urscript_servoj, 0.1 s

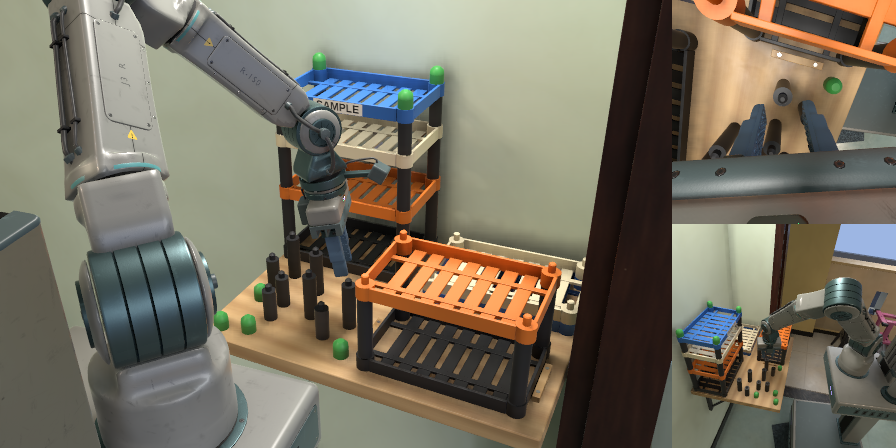R joints -45 45 -56 123 47 37 35, 462 -35 884, 3 -17 -98, -97 -24 1, 35. Torso joints 524. Base. Camera -439 -396 1473, 81 33 -47, 37 -93 -3
servoj([-0.7822, 0.7894, -0.9731, 2.1403, 0.8243, 0.6384, 0.6036])
rq_move(173)
set_torso([0.524])
set_base([0.000, 0.000, 0.0000])

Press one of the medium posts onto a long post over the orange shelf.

servoj([-0.7648, 0.7980, -0.9488, 2.1425, 0.8440, 0.6186, 0.5907])
set_base([0.000, 0.000, -0.0004])
